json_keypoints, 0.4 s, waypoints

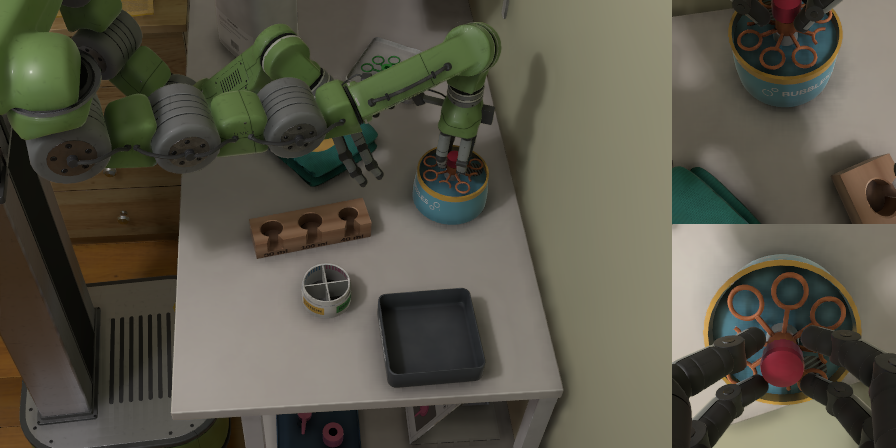R 703 -71 111, 0 0 -100, 43 90 0, 22, tips 18 -19 146, 18 19 146, -18 19 146, -18 -19 146. L 569 -33 125, 64 -19 -74, -28 -96 0, 126, tips 18 85 140, 18 -86 140, -18 -85 140, -18 85 140. Base. Camera 338 -1174 1350, 8 62 -78, 99 -13 1
{"right": {"points": [703.2, -71.4, 231.2, 694.3, -90.2, 111.1, 712.3, -52.1, 111.2], "thumb": [18.3, -19.0, 146.5], "index": [18.4, 19.1, 146.4], "middle": [-18.4, 18.8, 146.3], "ring": [-18.4, -19.3, 146.4]}, "left": {"points": [491.3, -10.5, 213.7, 548.2, -103.1, 124.6, 589.0, 37.2, 124.6], "thumb": [18.4, 85.4, 139.8], "index": [18.4, -85.6, 139.8], "middle": [-18.4, -84.7, 140.1], "ring": [-18.4, 85.2, 139.7]}, "base": [0.0, 0.0, 0.000]}

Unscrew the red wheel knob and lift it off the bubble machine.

{"right": {"points": [703.3, -71.0, 231.3, 682.5, -74.5, 111.3, 723.9, -67.2, 111.3], "thumb": [18.6, -19.8, 146.8], "index": [18.4, 19.0, 146.4], "middle": [-18.4, 18.7, 146.3], "ring": [-18.4, -19.2, 146.3]}, "left": {"points": [491.1, -10.5, 213.9, 548.0, -103.0, 124.7, 588.7, 37.3, 124.9], "thumb": [18.4, 85.9, 139.5], "index": [18.4, -85.6, 140.3], "middle": [-18.4, -85.0, 140.0], "ring": [-18.4, 85.3, 139.6]}}
